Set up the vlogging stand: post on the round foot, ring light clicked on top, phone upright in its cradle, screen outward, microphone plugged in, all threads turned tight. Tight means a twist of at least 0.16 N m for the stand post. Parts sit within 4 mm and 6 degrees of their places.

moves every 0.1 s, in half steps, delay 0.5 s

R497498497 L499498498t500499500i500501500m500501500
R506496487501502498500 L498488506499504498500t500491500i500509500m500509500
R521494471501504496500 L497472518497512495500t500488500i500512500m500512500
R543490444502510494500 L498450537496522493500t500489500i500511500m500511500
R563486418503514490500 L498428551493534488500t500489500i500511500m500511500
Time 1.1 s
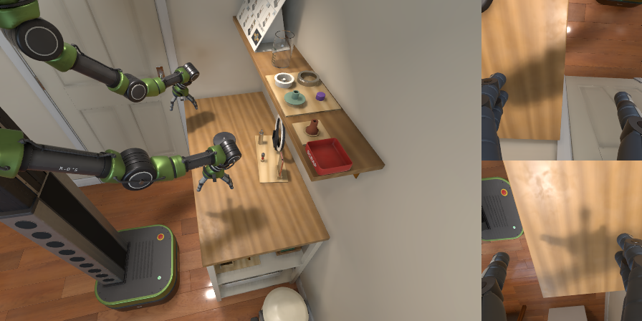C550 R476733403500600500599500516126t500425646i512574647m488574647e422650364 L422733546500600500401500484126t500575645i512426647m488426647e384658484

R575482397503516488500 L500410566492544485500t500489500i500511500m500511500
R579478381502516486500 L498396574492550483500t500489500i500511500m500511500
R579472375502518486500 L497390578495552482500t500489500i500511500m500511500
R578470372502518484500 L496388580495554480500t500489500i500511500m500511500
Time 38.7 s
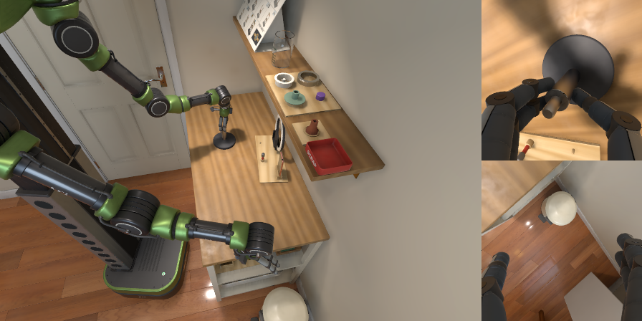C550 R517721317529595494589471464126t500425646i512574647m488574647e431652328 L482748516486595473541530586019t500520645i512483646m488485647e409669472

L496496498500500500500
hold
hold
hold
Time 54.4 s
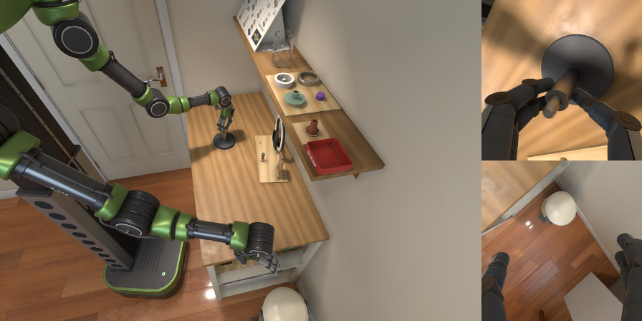C550 R517721317529595494589471464126t500425646i512574647m488574647e431652328 L482749516482596477557529577019t500520645i512483646m488484646e409669472

L494498500500376500500
L494498498500374500500t500499500i500498500m500498500
L494498498500374500500t500499500m500498500
L496498496500374500500m500498500
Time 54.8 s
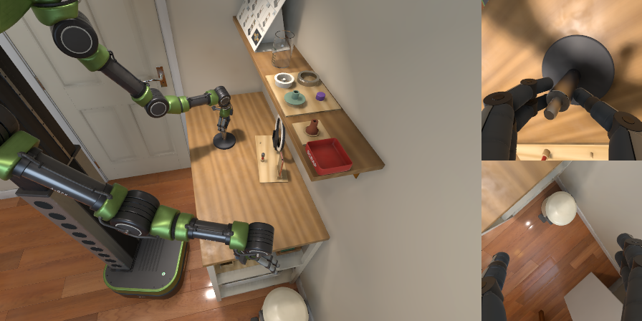C550 R517721317529595494589471464126t500425646i512574647m488574647e431652328 L482749516492595471527530591026t500524646i512480646m488481646e409669472

L496498496500376500500
L496498496500376502500
L496498496500376502500
L498496496500374500500
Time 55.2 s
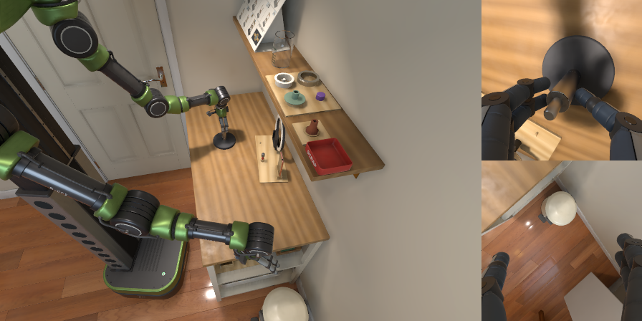C550 R517721317529595494589471464126t500425646i512574647m488574647e431652328 L481749515514595474455530584030t500525646i512477646m488478646e409670472

L498498494500374500500
L498498494498374500500
L498498496498376500500
L500498496498376500500
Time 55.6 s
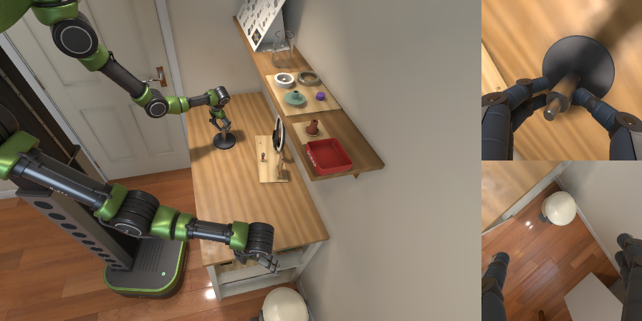C550 R517721317529595494589471464126t500425646i512574647m488574647e431652328 L481749515529595492409530527030t500524646i512477646m488477646e409669472

L500498496498382500500
L498498496498418500500
L496498498500460500500
L496498500500488500500
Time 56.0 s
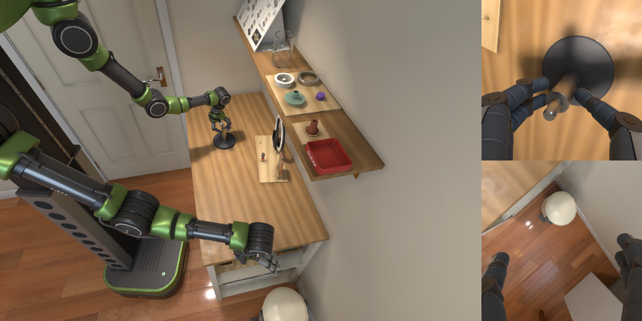C550 R517721317529595494589471464126t500425646i512574647m488574647e431652328 L482749515526595514416530454030t500524646i512477646m488477646e409669472

hold
hold
L498498500500502500500t500495500i500504500m500504500
L498498500500504500500t500494500
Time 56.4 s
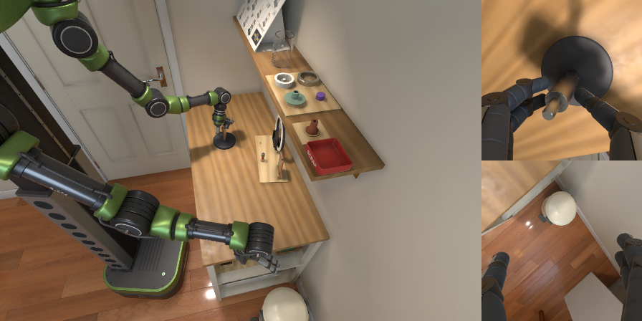C550 R517721317529595494589471464126t500425646i512574647m488574647e431652328 L482749514513596526460529413030t500524646i512477646m488477646e409669472

L498498500500510500500t500494500i500505500m500505500
L498498500500518500500t500499499i500505500m500505500
L496498502500544500500t500500499i500505500m500500501
L496498504500572498500t500497499i500501500m500501500
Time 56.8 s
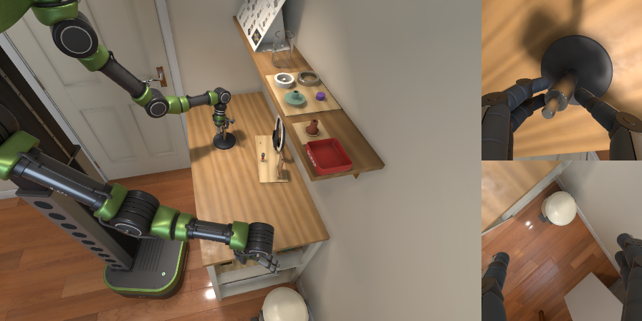C550 R517721317529595494589471464126t500425646i512574647m488574647e431652328 L482749514512596526462529412029t500523646i512477646m488478646e409669472

L494500504502602498500t500492498i500502499m500504499
L494500504502618500500t500487496i500505498m500507497
L496498506502628500500t500487496i500506498m500508497
L498498506502632500500t500487496i500508497m500509497
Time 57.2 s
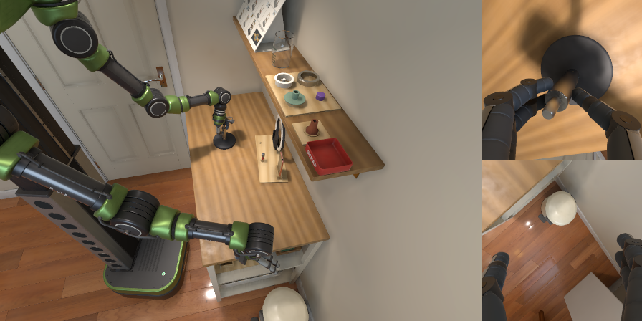C550 R517721317529595494589471464126t500425646i512574647m488574647e431652328 L482749515514596525455529416022t500521646i512482647m488481647e409669472

L500498508502632500500t500486495i500509496m500510496
L502498506502632500500i500509497
L504496506502632500500i500508497
L504496504502632498500
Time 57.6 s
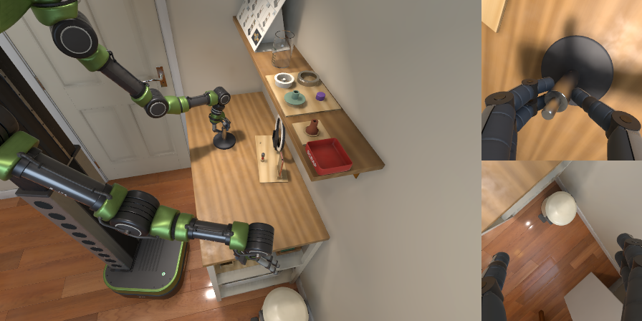C550 R517721317529595494589471464126t500425646i512574647m488574647e431652328 L481749515528595509410530468020t500519645i512483647m488482647e409669472

L506496504502632498500
L506496502502632498500
L506496500502634498500
L506496498502626498500
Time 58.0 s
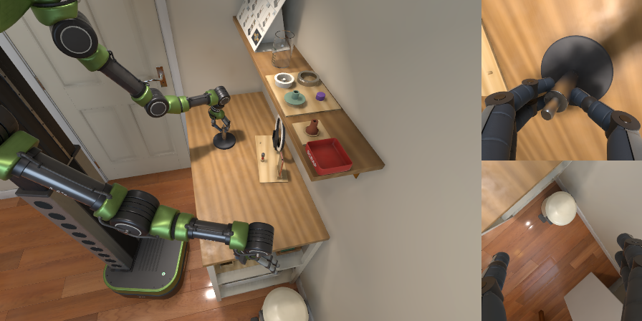C550 R517721317529595494589471464126t500425646i512574647m488574647e431652328 L481749515526595485415530544019t500519645i512483646m488482646e409669473

L504496498502586496500
L502496498500542496500
hold
hold
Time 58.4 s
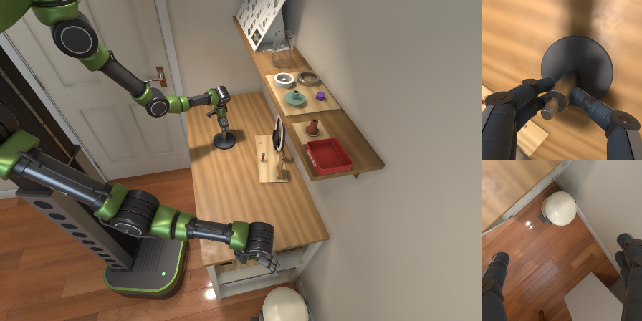C550 R517721317529595494589471464126t500425646i512574647m488574647e431652328 L481749516510595472466530589019t500519645i512483646m488482646e409669473

hold
L498498496t500484494i500512496m500512496
L498500496500502500500t500473487i500521491m500521492
L498500496500504500500t500466480i500527487m500527487
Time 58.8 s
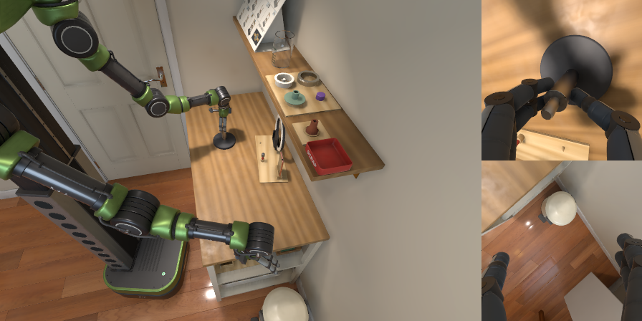C550 R517721317529595494589471464126t500425646i512574647m488574647e431652328 L482749516496596471511529595019t500518645i512482646m488482646e409669472

L498500496500506500500i500527486
L498500496498510500500m500527487
L498500496498514500500i500528486
L498498496500518498500
L498498496500520498500
hold
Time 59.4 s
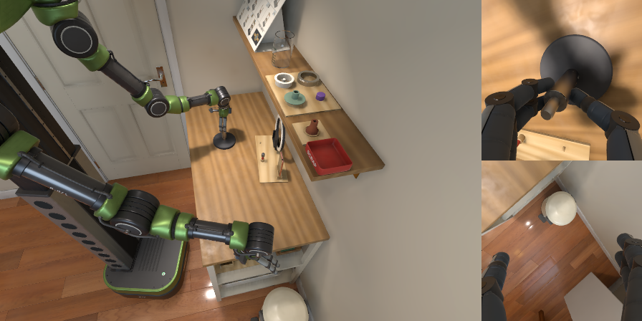C550 R517721317529595494589471464126t500425646i512574647m488574647e431652328 L482749516496596471512529595017t500517644i512483646m488483646e409669472

L498498496498508500500
hold
hold
L498496496t500475488i500521491m500521491
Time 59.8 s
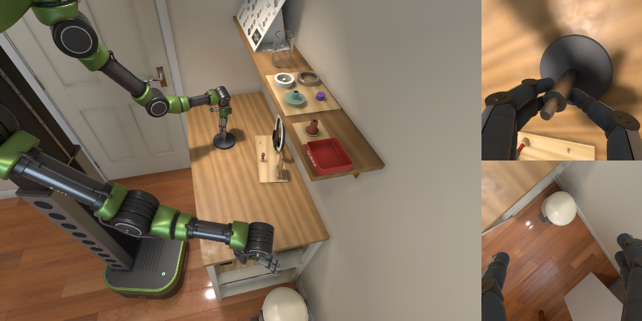C550 R517721317529595494589471464126t500425646i512574647m488574647e431652328 L482749516494596472520529594017t500517644i512483646m488483646e409669472

L498494496t500491497i500508498m500508498
Lt500501500i500499500m500499500
L498490496t500502500i500498500m500498500
L498478496t500502500i500497500m500497500
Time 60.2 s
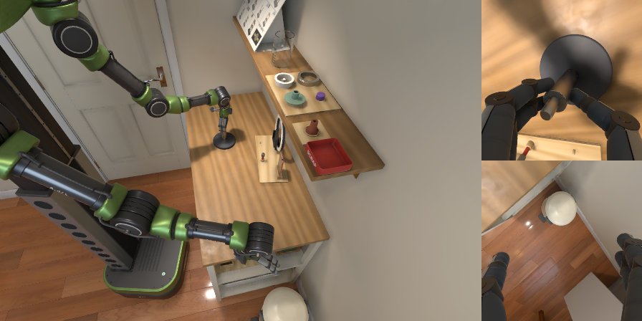C550 R517721317529595494589471464126t500425646i512574647m488574647e431652328 L482749516493596472524529593017t500517644i512483646m488483646e409669472

L498464498t500502500i500496500m500496500
L498450498t500512500i500488500m500488500
L498444498t500524500i500480500m500480500
L504444498494492500500t500528500i500475500m500475500
L510452497488482497500t500527500i500473500m500473500
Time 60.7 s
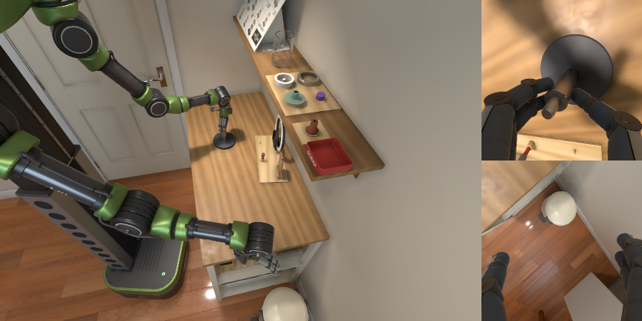C550 R517721317529595494589471464126t500425646i512574647m488574647e431652328 L482749516493596472524529592022t500520645i512481646m488481647e409669472

L520462495482468497500t500525500i500472500m500472500
L527470492476458497500
L535474490472450496500i500489499m500489499
L539474490468446496500
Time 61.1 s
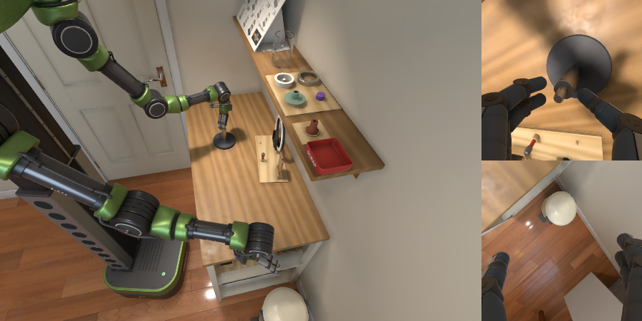C550 R517721317529595494589471464126t500425646i512574647m488574647e431652328 L482740516493596472525529592055t500538645i512466647m488466647e408670471

L541474488464438498500
L543470486460432498500
L545470485460430498500
L545470483458430500500
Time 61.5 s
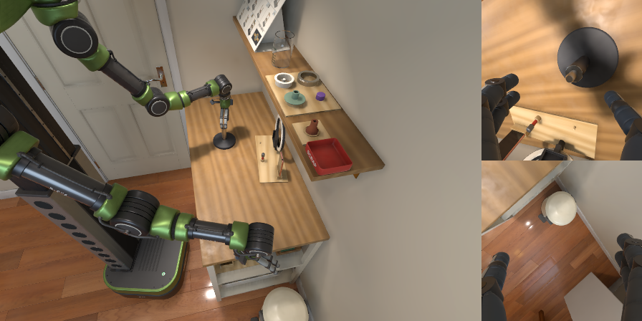C550 R517721317529595494589471464126t500425646i512574647m488574647e431652328 L487733514502592460506540591113t500566646i512436647m488436647e412667475

L545472481458430502500
L545472481456430501500
L541476480456432503500
L539476480456434505500
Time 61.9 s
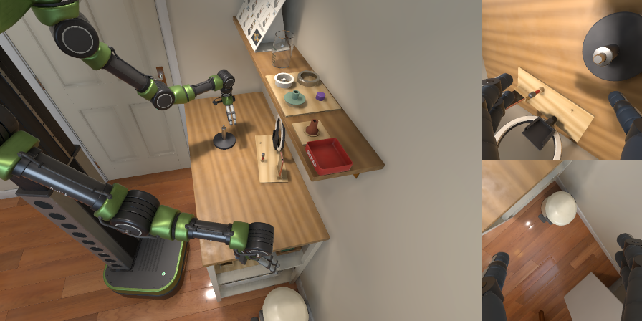C550 R517721317529595494589471464126t500425646i512574647m488574647e431652328 L495728512523580445473560576116t500567646i512434647m488434647e416663481

L539476482455436507500
L539476482455438507500
L541478482455438507500
L541478480455438507500
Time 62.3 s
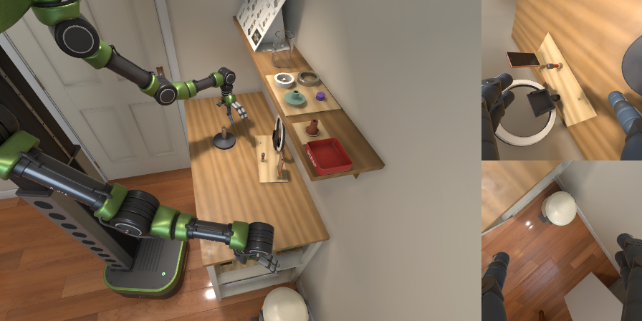C550 R517721317529595494589471464126t500425646i512574647m488574647e431652328 L505723509548565441447575539116t500567646i512434646m488434647e418661484

L541476480453440509500
L541476480451440509500
L541476480451442509500
L541476480451442511500
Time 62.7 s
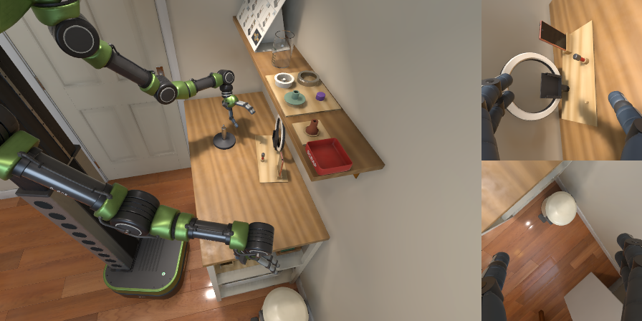C550 R517721317529595494589471464126t500425646i512574647m488574647e431652328 L512720506566553447437577499116t500567646i512434646m488434647e417661484

L541474482449442511500
L541474482449442511500
L543474482447444511500
L543474482447446511500
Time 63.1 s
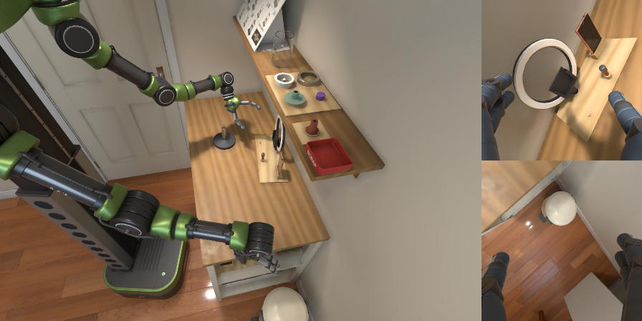C550 R517721317529595494589471464126t500425646i512574647m488574647e431652328 L520716503581544462442567454116t500567646i512434646m488434647e416662483

L539476482449450511500
L535478484455454511500
L527480488465464508500
L517486491476474505500
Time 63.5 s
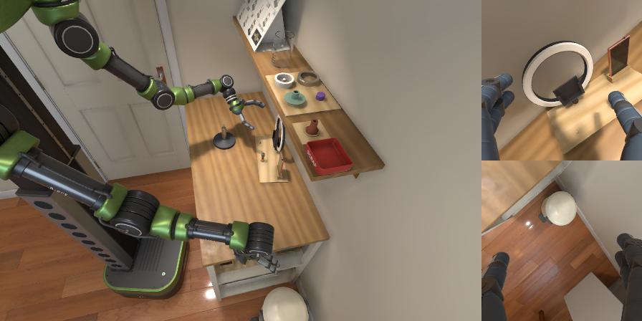C550 R517721317529595494589471464126t500425646i512574647m488574647e431652328 L529712500589542480462543418116t500567646i512434646m488434647e415664479

L506490496486486501500
L500496498
hold
L498498500
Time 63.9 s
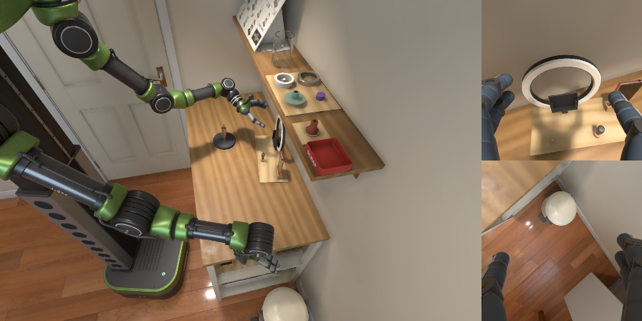C550 R517721317529595494589471464126t500425646i512574647m488574647e431652328 L537707498589545496489512401116t500567646i512434646m488434647e414666475

hold
hold
hold
R496500500 L496500498
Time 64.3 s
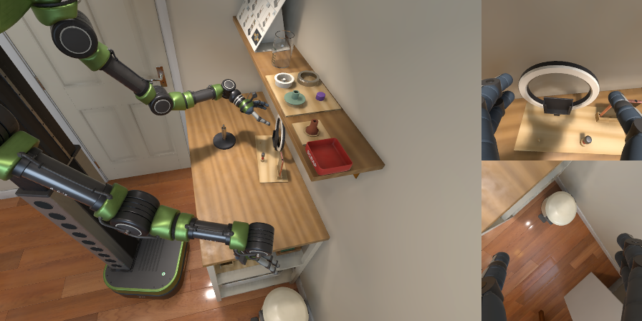C550 R517721317529595494589471464126t500425646i512574647m488574647e431652328 L539706497588547501501500400116t500567646i512434646m488434647e414667473

R496510500e506506498 L496510498e506508502
R496522500e506520498 L498522498e506522502
R498538500e506534498 L498536500e506536502
R498548498e506540498 L498548500e506542502
R498558498e508540498 L498556500e506544502
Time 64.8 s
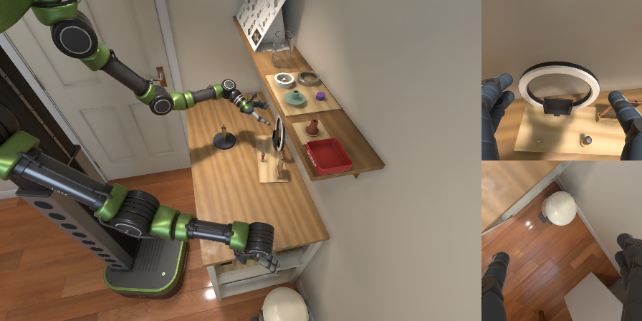C550 R517721317529595494589471464126t500425646i512574647m488574647e431652328 L539706497589546501501500400116t500567646i512434646m488434647e414667473

R496556498e506542498 L498556500e508544502
R496552500e506542498 L498550498e506544502
R498544500e506542500 L496544498e504544502
R498544500e506542500 L496544498e504544502
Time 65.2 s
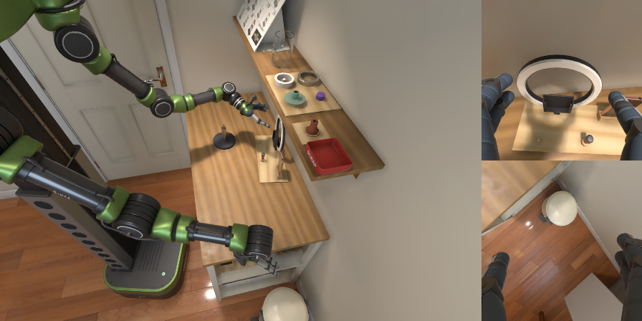C550 R517726317529595494588471464126t500425646i512574647m488574647e431656328 L539711497589547501501500400116t500567646i512434646m488434647e414670473

R498542500e506542500 L496542500e504546502
R496546500e506544500 L498546500e506546502
R496546500e504544498 L498546500e506546502
R496548500e506544498 L498546498e506546502
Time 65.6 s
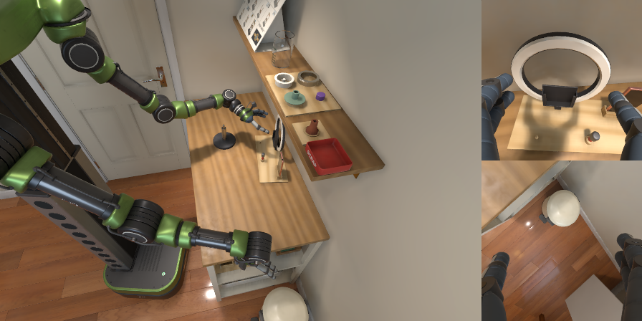C550 R517738317529595494589471464126t500425646i512574647m488574647e431667328 L539722497589546501501500400116t500567646i512434646m488434647e415681473

R498546498e506544498 L498544498e504546502
R498546498e506544498 L496546498e504546502
R498544498e506544498 L496546498e504546502
R496546500e506544500 L498546500e506546502
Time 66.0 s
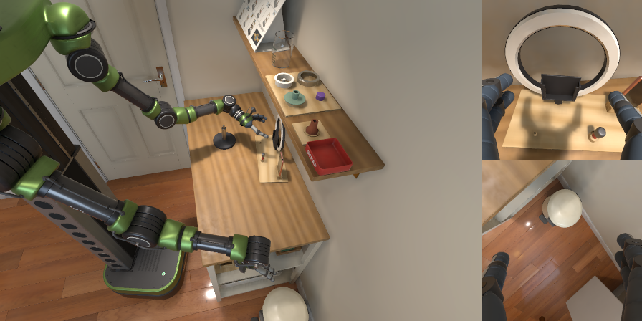C550 R517745317529595494589471464126t500425646i512574647m488574647e431673328 L539730497589547501501500400116t500567646i512434646m488434647e414687473

R496546500e504544500 L498544500e506546502
R498540500e504544500 L498538500e504546502
R498528500e504540500 L498528498e502542500
R498514500 L498514498
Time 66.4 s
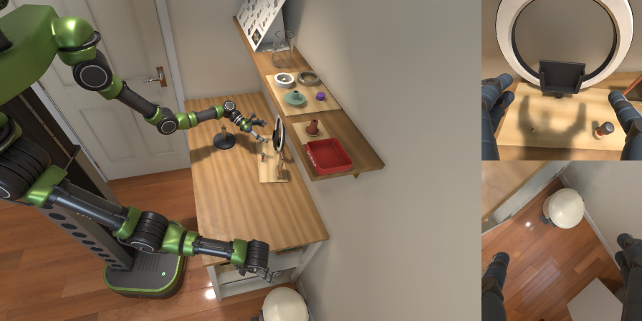C550 R517755317529595494589471464126t500425646i512574647m488574647e431684328 L539740497588547501501500400116t500567646i512434646m488434647e414699473

hold
hold
hold
hold
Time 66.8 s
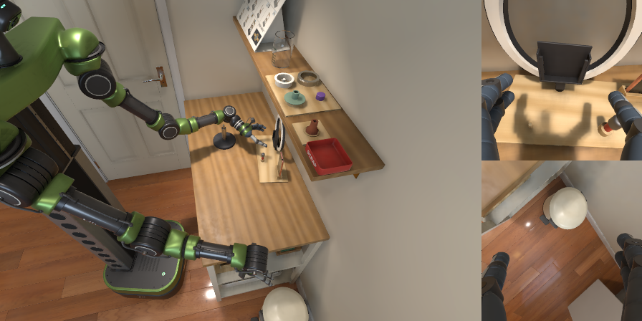C550 R517763317529595494588470464126t500425646i512574647m488574647e431693328 L539747497588547501501500400116t500567646i512434646m488434647e414707473

hold
L508500500t500495500i500505500m500505500
L520502501
L530502500t500495500i500505500m500505500
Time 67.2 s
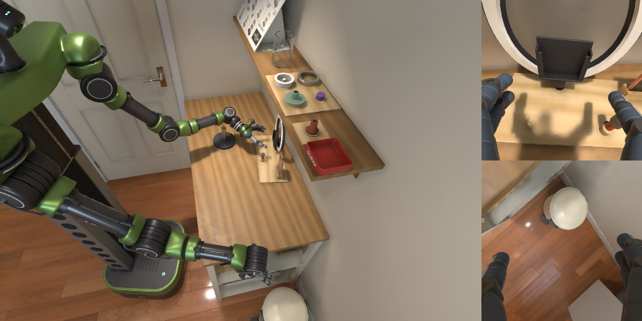C550 R517763317529595494588471464126t500425646i512574647m488574647e431694329 L539748497589546501501500400116t500567646i512434646m488434647e414709473

L532502500500498502500t500496500i500505500m500505500
L530502498t500495500i500505500m500505500
L530500500t500496500i500505500m500505500
L528500498t500495500i500505500m500505500
L526498500t500495500i500505500m500505500
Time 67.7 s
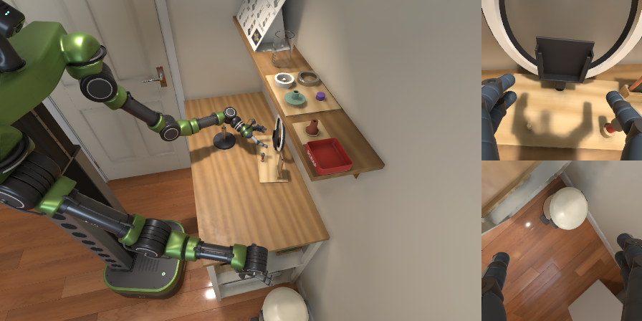C550 R517763317529595494589471464126t500425646i512574647m488574647e431694328 L541748497589546501501500400109t500563646i512438647m488438647e416708474

L524498499t500495500i500505500m500505500
L520498499t500495500i500505500m500505500
L518500499t500495500i500505500m500505500
L514498499t500495500i500505500m500505500
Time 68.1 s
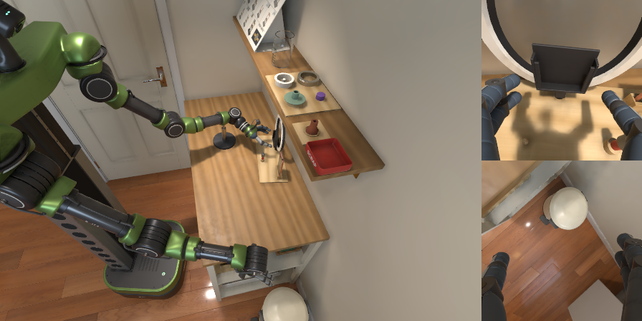C550 R517764317529595494589471464126t500425646i512574647m488574647e431694328 L547749497588547502502500400098t500558646i512443646m488443647e422703476

Lt500495500i500505500m500505500
Lt500495500i500505500m500505500
L498498498t500499500i500501500m500501500
Lt500485499i500512500m500511500
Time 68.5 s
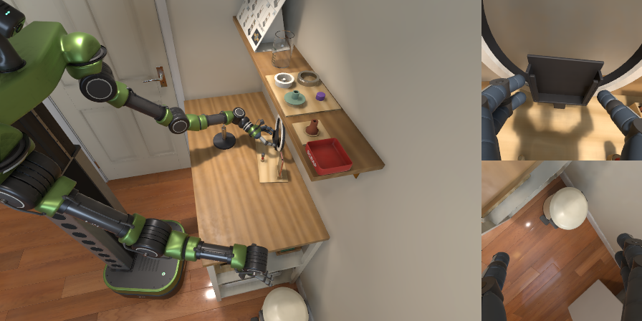C550 R517764317529595494589471464126t500425646i512574647m488574647e431694329 L552749498588547502502500400086t500552646i512449646m488449646e428699478

Lt500469495i500523498m500523498
Lt500459489i500533494m500533494
hold
Lt500459488i500535493m500535493
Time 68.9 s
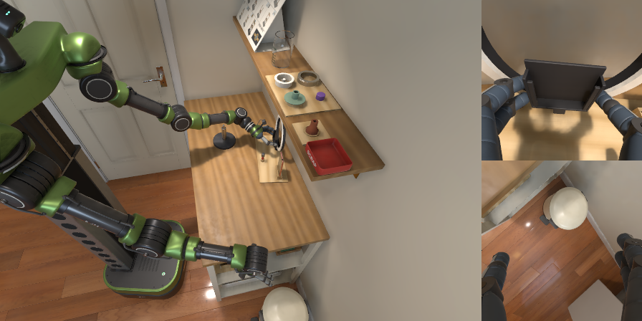C550 R517764317529595494589471464126t500425646i512574647m488574647e431694328 L554750498588547502502500400077t500548646i512454646m488454646e430696478

Lt500460489
hold
hold
hold
hold
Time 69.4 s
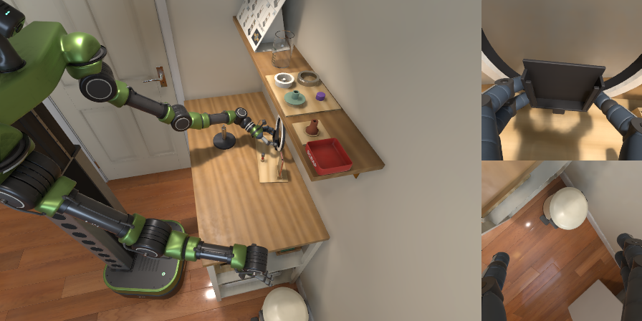C550 R517764317529595494589471464126t500425646i512574647m488574647e431694328 L554750498588547502502500400073t500545645i512454646m488454646e430696478

hold
L498488498
L496480498
L496472498
L496470498
L498468500
L496466498
L494462500
L492458500500500498500
L480456505
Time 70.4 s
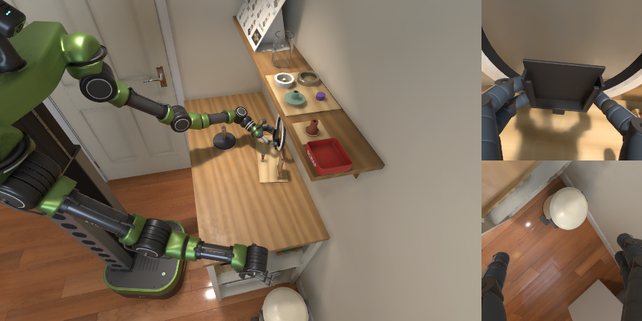C550 R517764317529595494589471464126t500425646i512574647m488574647e431694328 L554747497588548502502500400073t500545645i512454646m488454646e429697478

L465456508
L441456513
L423454518
L403454522498498498500
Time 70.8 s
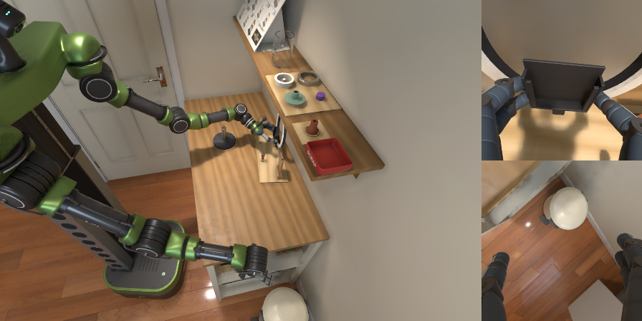C550 R517764317529595494589471464126t500425646i512574647m488574647e431694328 L554742497588548502502500400073t500545645i512454646m488454646e428699477

L392454524500496498500
L380454525500494498500
L374452527500494500500
L366452526500492500500
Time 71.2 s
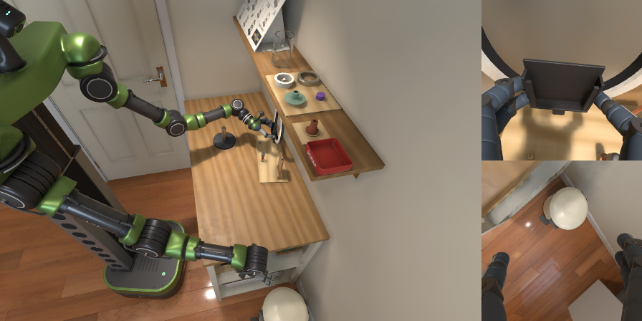C550 R517764317529595494589471464126t500425646i512574647m488574647e431694328 L549735499588547502502500400073t500545645i512454646m488454646e422703476

L364452526500492500500
L362454526500490498500
L362454526500490498500
L364458524500488500500
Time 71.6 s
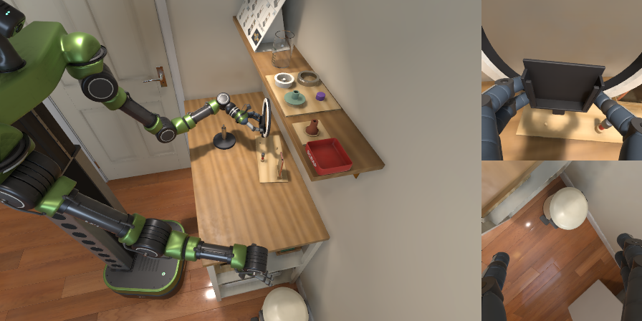C550 R517764317529595494589471464126t500425646i512574647m488574647e431694328 L530727503588547504504500400073t500545645i512454646m488454646e408712473

L370462522500488500500
L389476520500490500500
L411488515500492500500
L443506509500494500500
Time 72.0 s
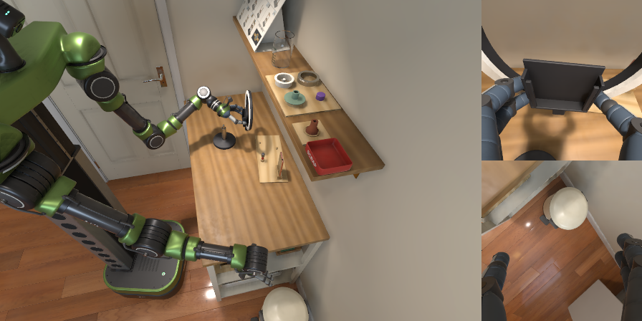C550 R517764317529595494589471464126t500425646i512574647m488574647e431694328 L503718509588547509510500401073t500545645i512454646m488454646e389719466

L468516506
L486516501
hold
hold
